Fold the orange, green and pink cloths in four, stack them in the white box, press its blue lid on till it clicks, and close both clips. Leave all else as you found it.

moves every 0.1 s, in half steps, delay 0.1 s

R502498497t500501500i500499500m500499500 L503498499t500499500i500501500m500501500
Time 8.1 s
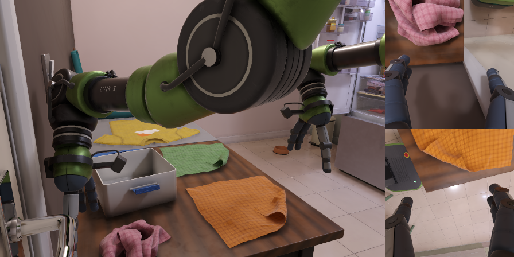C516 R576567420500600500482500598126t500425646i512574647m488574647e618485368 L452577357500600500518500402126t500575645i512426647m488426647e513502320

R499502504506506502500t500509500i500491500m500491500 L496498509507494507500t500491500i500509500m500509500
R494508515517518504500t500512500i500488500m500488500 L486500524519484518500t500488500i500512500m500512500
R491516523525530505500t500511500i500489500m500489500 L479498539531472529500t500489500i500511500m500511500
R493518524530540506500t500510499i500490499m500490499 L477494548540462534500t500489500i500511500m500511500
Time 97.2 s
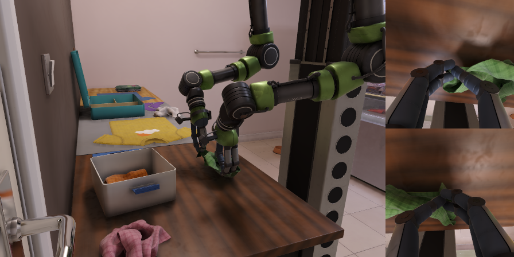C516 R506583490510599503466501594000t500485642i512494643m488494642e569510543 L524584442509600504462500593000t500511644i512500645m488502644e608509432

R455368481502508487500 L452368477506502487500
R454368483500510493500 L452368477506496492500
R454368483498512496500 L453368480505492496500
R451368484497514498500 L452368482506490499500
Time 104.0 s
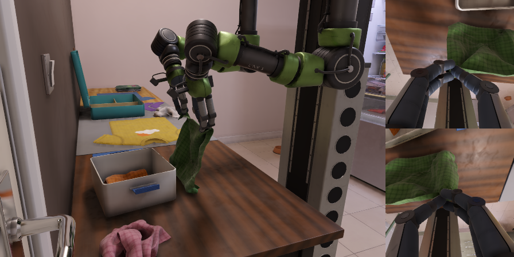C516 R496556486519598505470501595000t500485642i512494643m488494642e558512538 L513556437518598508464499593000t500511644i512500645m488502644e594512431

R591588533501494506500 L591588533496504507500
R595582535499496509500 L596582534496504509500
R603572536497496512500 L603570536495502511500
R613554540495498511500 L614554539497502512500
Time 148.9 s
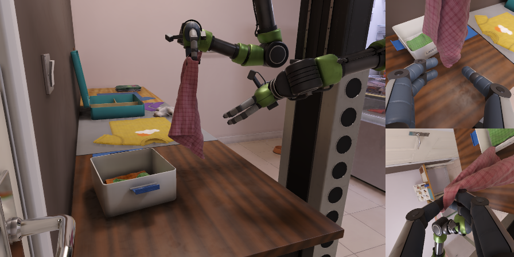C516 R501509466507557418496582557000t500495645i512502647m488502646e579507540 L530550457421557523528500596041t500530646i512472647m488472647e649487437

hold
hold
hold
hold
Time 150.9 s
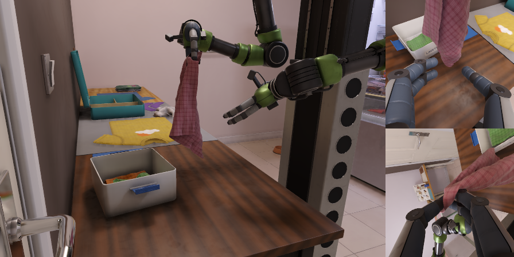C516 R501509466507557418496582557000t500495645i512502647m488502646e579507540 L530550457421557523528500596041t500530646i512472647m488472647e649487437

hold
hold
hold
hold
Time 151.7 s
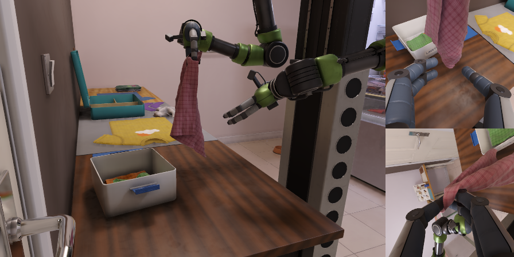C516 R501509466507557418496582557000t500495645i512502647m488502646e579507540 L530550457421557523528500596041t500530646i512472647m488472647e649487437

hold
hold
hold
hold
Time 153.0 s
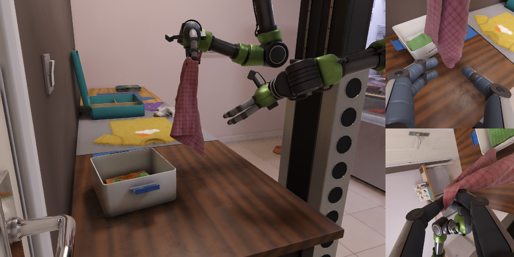C516 R501509466507557418496582557000t500495645i512502647m488502646e579507540 L530550457421557523528500596041t500530646i512472647m488472647e649487437

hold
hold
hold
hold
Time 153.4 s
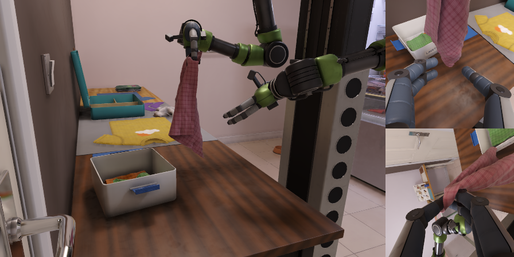C516 R501509466507557418496582557000t500495645i512502647m488502646e579507540 L530550457421557523528500596041t500530646i512472647m488472647e649487437

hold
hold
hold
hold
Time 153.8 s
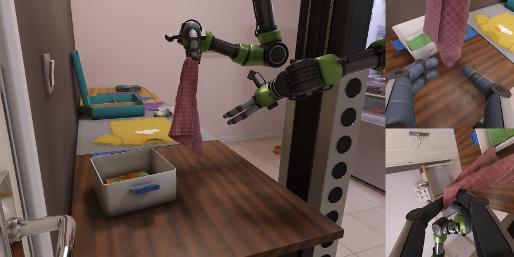C516 R501509466507557418496582557000t500495645i512502647m488502646e579507540 L530550457421557523528500596041t500530646i512472647m488472647e649487437

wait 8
L497500501t500499500i500502500m500501500
L484502499501492498500t500495500i500506500m500505500
L463502497499482497500
L443502495499470494500t500495500i500506500m500505500
L428502495499464494500t500497499i500503499m500502499
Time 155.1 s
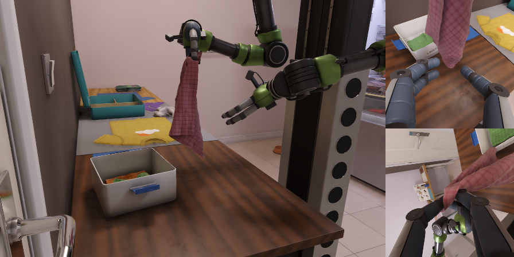C516 R501509466507557418496582557000t500495645i512502647m488502646e579507540 L527551457421558519523500597032t500525646i512476647m488476647e647489427

L418500495501458496500t500490497i500508498m500507498
L417500497501458496500t500497499i500503499m500502499
L428498499501464498500t500493498i500506498m500505499
L444496501501472498500t500503502i500497501m500499501
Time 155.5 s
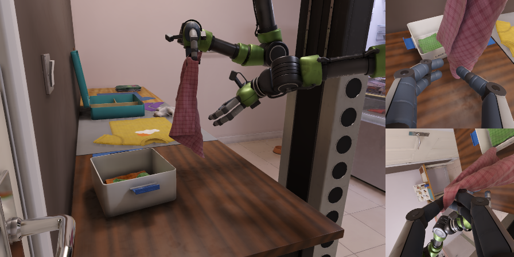C516 R501509466507558419496582557000t500495645i512502647m488502646e579507540 L514551455421561501501500600020t500519644i512482646m488480645e636495412

L466496501500482500500
L483498500
Lm500499501
L500500500500498500500t500501500
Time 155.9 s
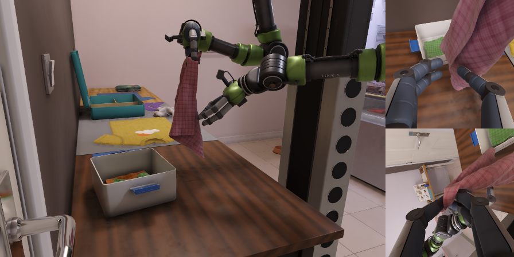C516 R501509466507557418496582557000t500495645i512502647m488502646e579507540 L509551455421561493491500600024t500521646i512480646m488480646e632497410

L500500500
hold
hold
hold
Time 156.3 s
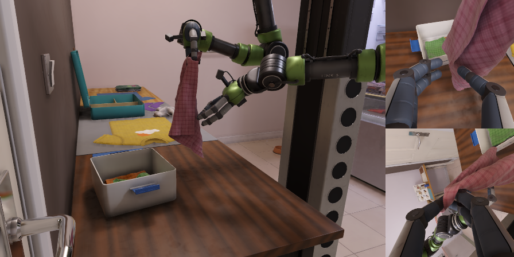C516 R501509466507558418496582557000t500495645i512502647m488502646e579507540 L508551455421561493490500600025t500522646i512479647m488479647e632497410

hold
hold
hold
L488508499
L477518499
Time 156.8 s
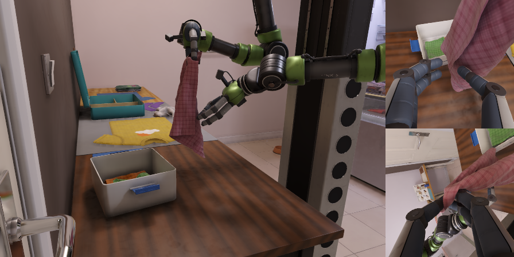C516 R501509466507558418496582557000t500495645i512502647m488502646e579507540 L508551455421561493490500600025t500522646i512479647m488479647e632498411

L466526496
L463528497
L463528497
L468526498
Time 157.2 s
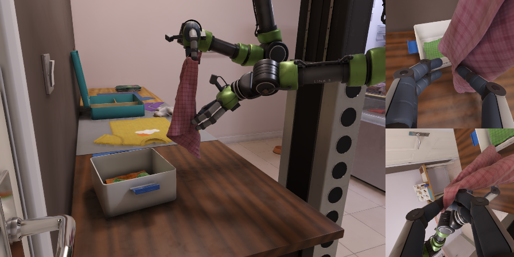C516 R501509466507558418496582557000t500495645i512502647m488502646e579507540 L502556454421561493490500600025t500522646i512479647m488479647e628501415

L478518497
L488508499
hold
hold
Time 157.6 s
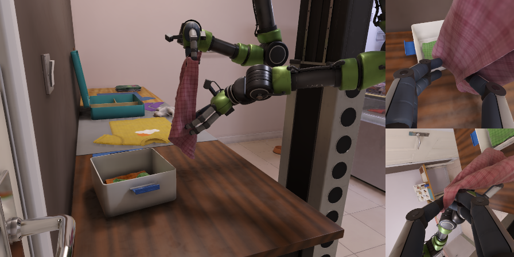C516 R501509466507558418496582557000t500495645i512502647m488502646e579507540 L500558454421561493490500600025t500522646i512479647m488479647e625502417

hold
hold
hold
Lt500495500i500505500m500505500
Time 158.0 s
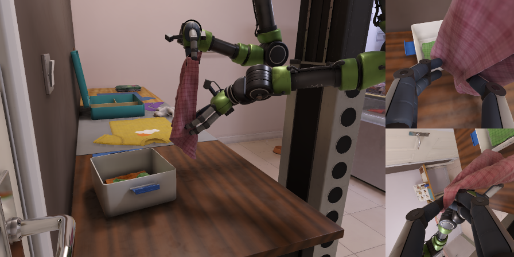C516 R501509466507557418496582557000t500495645i512502647m488502646e579507540 L500558454421561493490500600025t500522646i512479647m488479647e625502417

hold
Lt500495500i500505500m500506500
Lt500495500i500505500m500506500
Lt500495500i500505500m500506500
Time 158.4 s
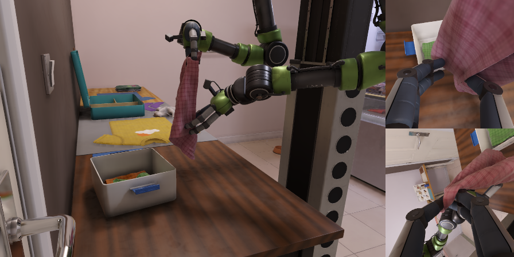C516 R501509466507557418496582557000t500495645i512502647m488502646e579507540 L500558454421561493490500600014t500516646i512485647m488485647e625502417

Lt500495500i500505500m500506500
Lt500495500i500505500m500506500
Lt500495500i500505500m500506500
Lt500495500i500505500m500506500
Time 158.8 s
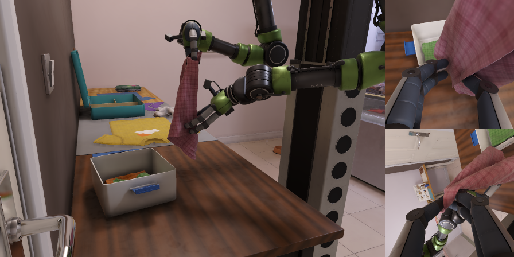C516 R501509466507557418496582557000t500495645i512502647m488502646e579507540 L500558454421561493490500600001t500510646i512491647m488492647e625502417

Lt500495500i500505500m500506500
Lt500495500i500505500m500506500
Lt500494499i500506499m500506499
Lt500497499i500505499m500504498
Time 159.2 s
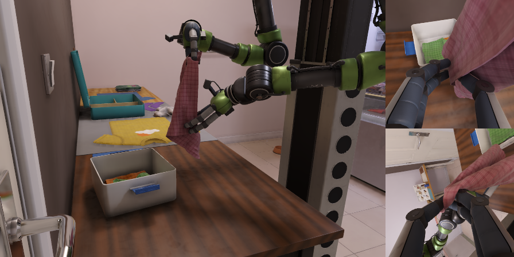C516 R501509466507558418496582557000t500495645i512502647m488502646e579507540 L500558454421561493490500600000t500508647i512493648m488495648e625502417

Lt500486493i500511495m500513494
Lt500476486i500519490m500521489
Lt500469480i500524486m500527485
hold
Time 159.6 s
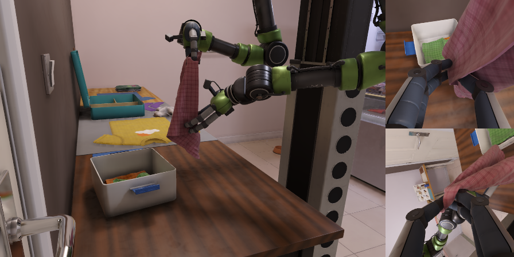C516 R501509466507558418496582557000t500495645i512502647m488502646e579507540 L500558454422562493490500600000t500506646i512497646m488497648e625502417

Lm500525485
hold
hold
hold
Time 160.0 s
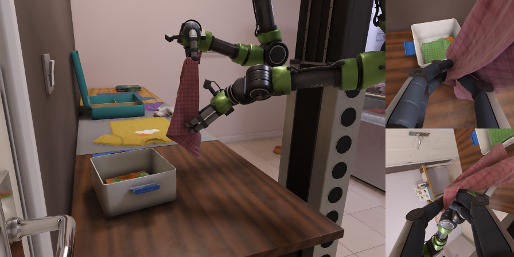C516 R501509466507558418496582557000t500495645i512502647m488502646e579507540 L500558454421561493490500600000t500506645i512498646m488497647e625502417

hold
R510508517511496498500 L519488493506496485500
R518518534524492497500 L536474486513492470500
R528526551537488496500 L556460478520488456500
R532532560543486493500 L566454474524486446500
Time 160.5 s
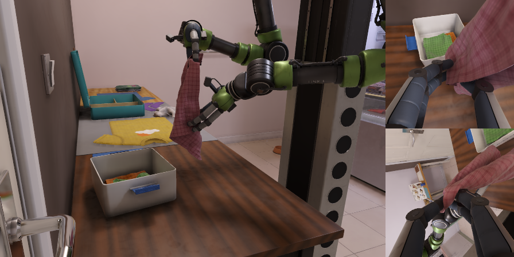C516 R503511470510565425495576565000t500495645i512502647m488502646e579507539 L504555452430571494487496599000t500505645i512498646m488497647e628501419

R537536564548486494500 L570448475525484442500
R538540562549486492500 L570446475526484440500
R538544557551484493500 L570442479527484439500
R540548551552484492500 L569440484527484439500
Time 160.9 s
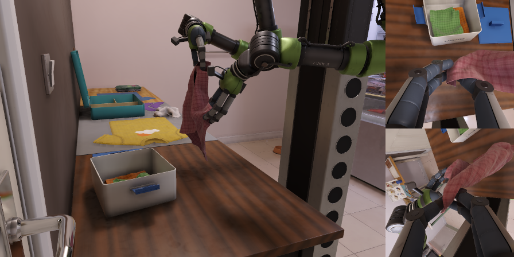C516 R510518481518582446491556582000t500495645i512502647m488502646e579507539 L516547449457590501476487596000t500505645i512497646m488497647e630500427

R540552544552484492500 L566436492527484439500
R543556536550484490500 L565432496527484439500
R545560530549484492500 L564428502527484439500
R547564527549484492500 L563426507525484438500
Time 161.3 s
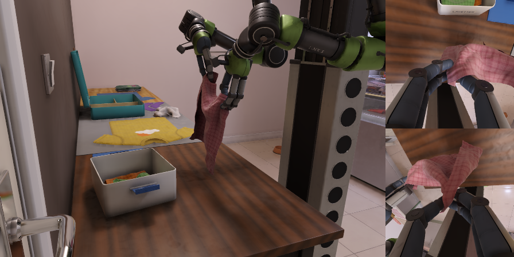C516 R517527488526592472485532594000t500495645i512502647m488502646e578507542 L528537448488598514462483591000t500505645i512498646m488497647e624503433

R545566526551484493500 L561424510525484438500
R546564524549484492500 L561426510526484440500
R540558520543486493500 L554436510524486446500
R532548517535488495500 L545446509520490456500
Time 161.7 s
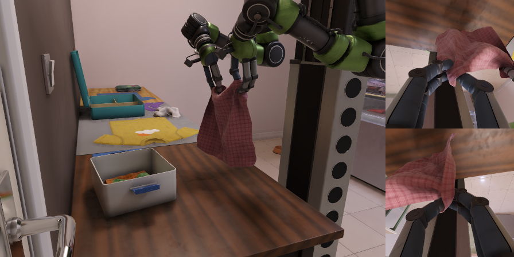C516 R524538492532595501478507597000t500495645i512502647m488502646e577507548 L538525450518594528449485584000t500505645i512498646m488497647e615507435

R521530512523492499500 L528466505513494470500
hold
hold
R503502502
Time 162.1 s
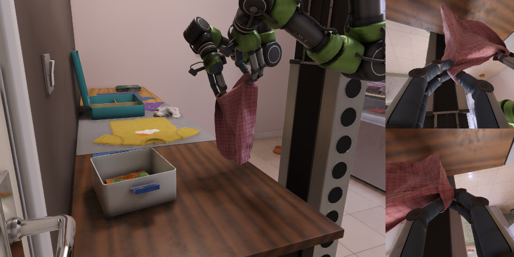C516 R527542494532594511474497597000t500495645i512502647m488502646e575507550 L542521450529589533445488582000t500505645i512498646m488497647e612508436

hold
L500498500
hold
L500498500
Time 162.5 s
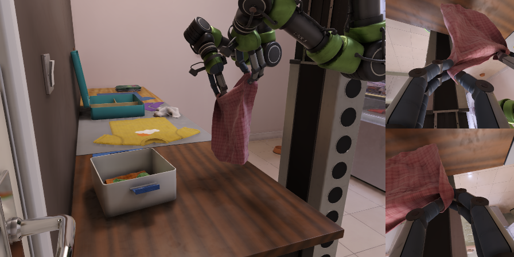C516 R527542494532594511474497597000t500495645i512502647m488502646e575507550 L542521450530589534444488582000t500505645i512498646m488497647e612508435

hold
hold
hold
hold
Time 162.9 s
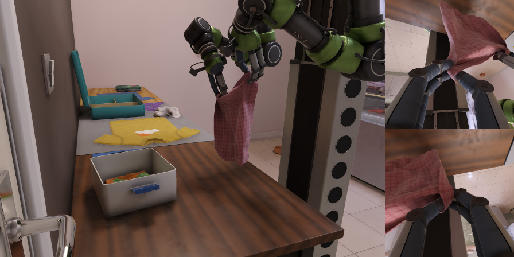C516 R527542494532594511474497597000t500495645i512502647m488502646e575507550 L542521451530589534444488582000t500506645i512498646m488497647e612508435

hold
hold
hold
hold
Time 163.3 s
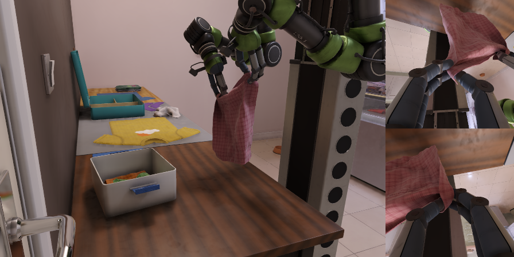C516 R527542494532594511474497597000t500495645i512502647m488502646e575507550 L542521451530589534444488582000t500505645i512498646m488497647e612508435

hold
hold
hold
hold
